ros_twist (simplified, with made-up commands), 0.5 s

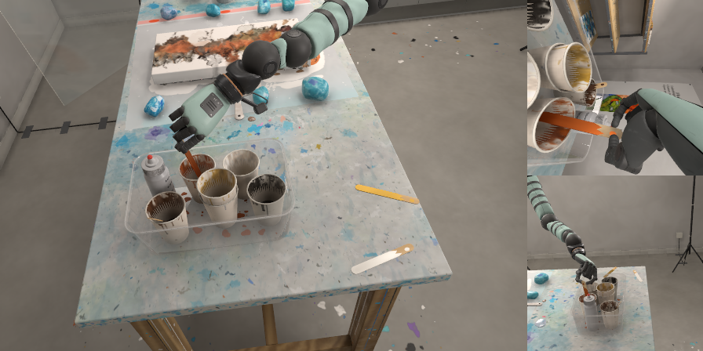R 776 -122 1073, 44 -66 -60, 87 47 12, 5, tips 16 31 109, 22 58 111, 5 45 64, -12 43 57, -28 40 52. Base. Camera 1082 447 1637, -46 -48 -75, -67 74 -6

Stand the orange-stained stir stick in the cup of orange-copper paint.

twist: {linear: {x: -0.004, y: 0.004, z: -0.092}, angular: {x: 0.00, y: 0.00, z: 0.00}}
gripper: {position: 0.000}
thumb: {thumb_x: 0.000, thumb_y: 0.000, thumb_z: 0.000}
index: {index_x: 0.000, index_y: 0.000, index_z: 0.000}
middle: {middle_x: 0.000, middle_y: 0.000, middle_z: 0.000}
ring: {ring_x: 0.000, ring_y: 0.000, ring_z: 0.000}
little: {little_x: 0.000, little_y: 0.000, little_z: 0.000}
cmd_vel: {linear: {x: 0.000, y: 0.000}, angular: {z: 0.000}}
